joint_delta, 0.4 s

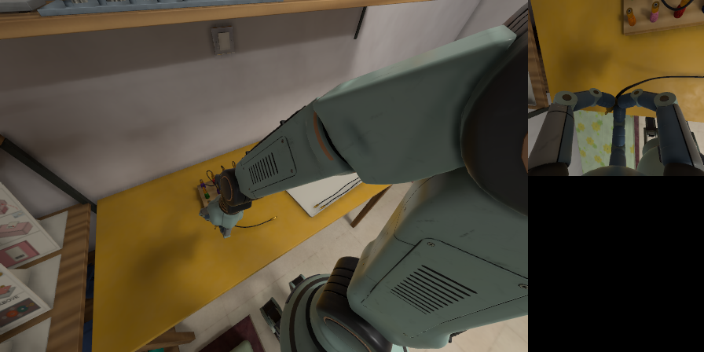R joints -17 -8 142 25 16 124, 326 143 209, 34 26 -90, -57 -71 -42, 4, tips 0 -10 131, 8 7 132, -4 8 131. Torso joints 266. Base. Head -34 49. Camera 38 166 713, 55 -37 -75, -56 -83 0

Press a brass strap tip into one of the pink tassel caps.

R450577502587215381496t500512492i485489487m511488488 B500500500 E500500
